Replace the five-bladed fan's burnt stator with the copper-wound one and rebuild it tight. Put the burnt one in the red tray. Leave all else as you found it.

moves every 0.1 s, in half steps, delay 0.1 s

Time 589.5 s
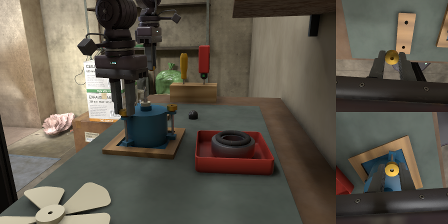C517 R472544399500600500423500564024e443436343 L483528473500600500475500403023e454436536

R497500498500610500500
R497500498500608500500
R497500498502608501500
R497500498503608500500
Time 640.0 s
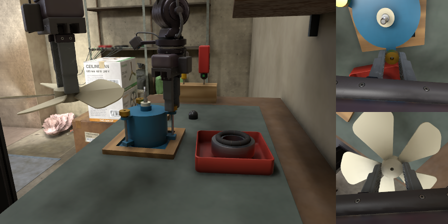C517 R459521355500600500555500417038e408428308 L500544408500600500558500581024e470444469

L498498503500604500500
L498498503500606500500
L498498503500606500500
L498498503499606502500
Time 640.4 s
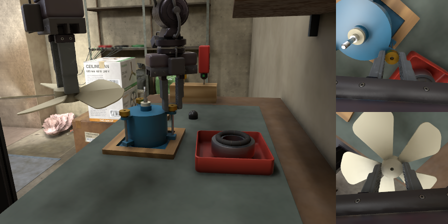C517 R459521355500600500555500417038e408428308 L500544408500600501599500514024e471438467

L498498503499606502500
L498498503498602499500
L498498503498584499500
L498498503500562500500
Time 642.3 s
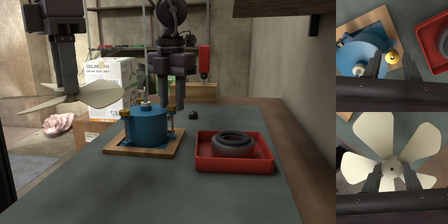C517 R459521355500600500555500417038e408428308 L500542408500600500579501439037e472430465

L508482535498470499500
L513494545500466500500
R499498507 L514506554500466500500
R507498523 L514512554500464500500
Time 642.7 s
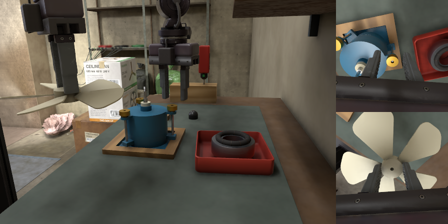C517 R459521355500600500555500417038e409428308 L502539416500600500591500459044e474430474

R517498546500502500500e547490524 L514516554500464500500
R527496569e571488543 L515518555500464500500
R535494586500500500500e582482554 L515518555500462500500
R537498595e583482565 L515516552500462500500
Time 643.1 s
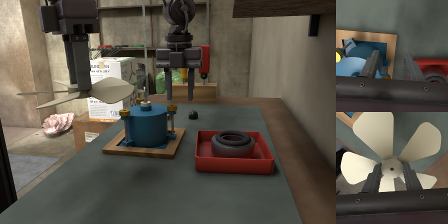C517 R463520364500600500555500416038e417427313 L505543426500600500598500483044e474432480

R537498592e577494568 L514518554500464500500
R535498591e566504572 L514518554500464500500
R534500593e564510578 L512520550500464500500
R535502591e558512581 L513520548500464500500
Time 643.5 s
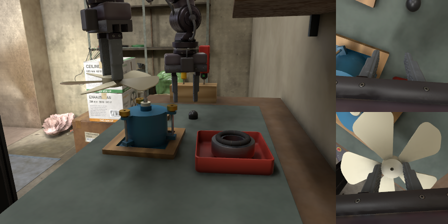C517 R473521387500600500555500416038e437425332 L510548439500600500599500515044e474437490

R536506590e549512584 L513520551500464500500e495514519
R533508582 L513518551501464498500
R527512569 L513518548500464497500
R517518546 L510520546500466500500
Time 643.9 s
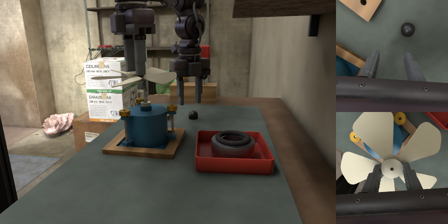C517 R481522406499600500555500416038e446428349 L514553450500600500591500542044e473440496

R509516527 L509516540500470500500
R503510510 L506512528500478500500
L505506517500482500500
L499502507501470498500
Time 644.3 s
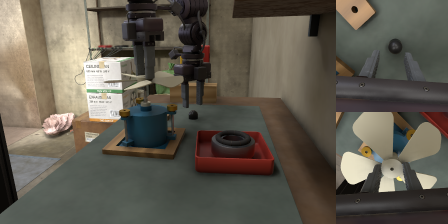C517 R484526412500600500555500416038e448430353 L516556458500600500580500560044e471442499

L497498500501450498500
L496498499500428500500
L496498502500410500500
L497498500500404500500
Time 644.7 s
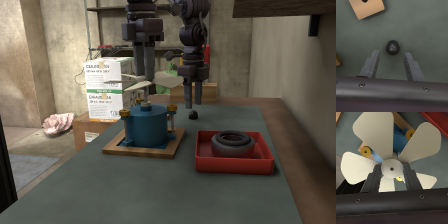C517 R483526412500600500555500416038e448430353 L516557458500600500553500585044e471445500

L498498499500402500500
L497498498500400500500
L496498499500400500500
L496498499500402500500
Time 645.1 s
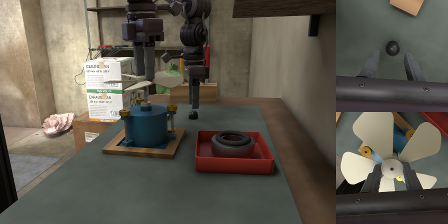C517 R484526412500600500555500416038e448430353 L517557458500600500471500596044e468451503

L496498499500402500500
L496498499500402500500
L497498500500402500500
L497498500500402500500e496514489
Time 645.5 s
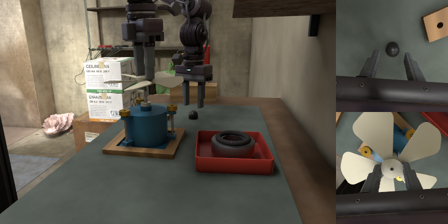C517 R484526412500600500555500416038e448430353 L516557458500600499413500550044e466456504

L497498498500404500500
L497498498500420500500
L496498499502442501500
L496498499502468501500
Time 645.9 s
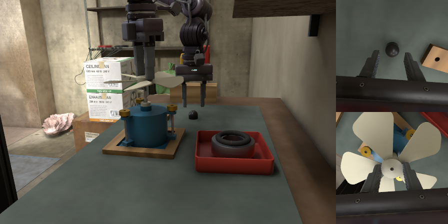C517 R484526412500600500555500416038e448430353 L516557459500600500401500486044e464459503

L497496498501490498500
L497496498
hold
hold
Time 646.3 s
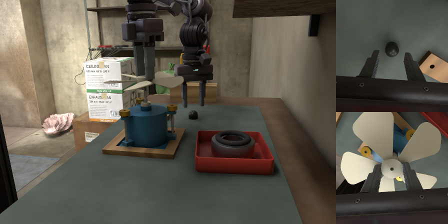C517 R484526412500600500555500416038e448430353 L516557459500600500403500477044e464459503

hold
R495498496 L497498498
R495498493 L497498495
hold
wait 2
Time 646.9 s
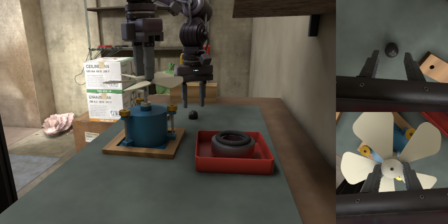C517 R483526411500600500555500416038e448430352 L516557458500600500403500477044e464459503

R497500500
R497504500
R496508499
R497508498
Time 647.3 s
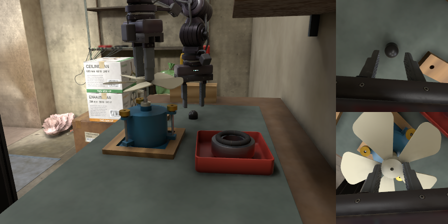C517 R483526411500600500555500416038e448430353 L516557458500600500403500477044e464459503

R497508498
R498508499
R498510499
R497510498
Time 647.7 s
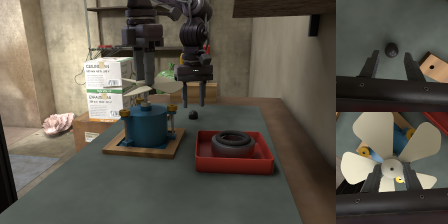C517 R483529411500600500555500416038e448432353 L516557458500600500403500477044e464459503

R496508499
R497508500
R497508500
R497508498
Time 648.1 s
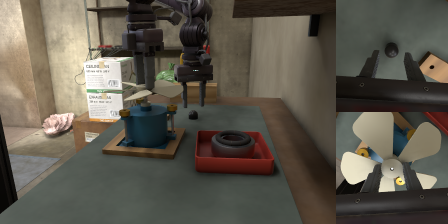C517 R483531412500600500555500416038e448433354 L516557458500600500403500477044e464459503

R497510498
R497510498
R497508498500500500512
R497504498
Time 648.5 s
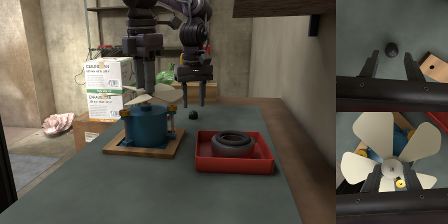C517 R483534411500600500555500416038e448434354 L516557458500600500403500477044e464459503

R497502500
hold
hold
R497500498
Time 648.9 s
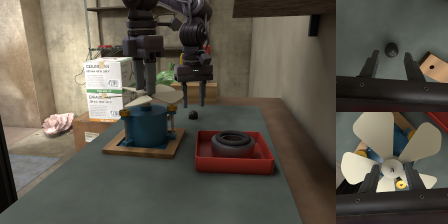C517 R483534412500600500555500416050e448435354 L516557458500600500403500477044e464459503

hold
hold
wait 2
R497476498501500498500 L498514503
R497458498504498495460 L497532508
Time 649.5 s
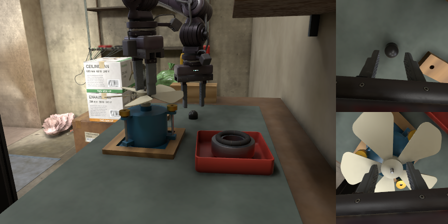C517 R483534411500600500555500416050e447434353 L516557458500600500403500477044e464460502

R495460493510494485460 L495536503
R491470488517492475460e473486428 L496528499500500500460
R486480482521490473500e461492416 L495514496500500500460
R483488479521490473500e455498419 L497504498498500499460
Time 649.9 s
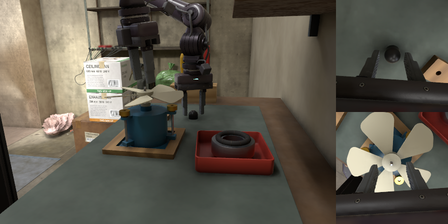C517 R483526410513599509559500419043e442430339 L516565459500600500403500477044e463462499

R482494481521490473464e446508417
R482498481523490474500e435518418 L496498502500500500460
R482502481523490474500e430518424 L496498502500500500471
R482502481524490473500 L497498500
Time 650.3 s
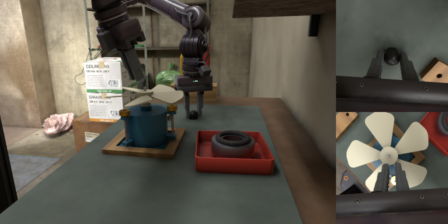C517 R479525406529593524564500423010e432432325 L516565459500600500403500477029e463462500

R481502482525490474500
R482504481524490476500
R484508482524490476500
R485508486525490474500
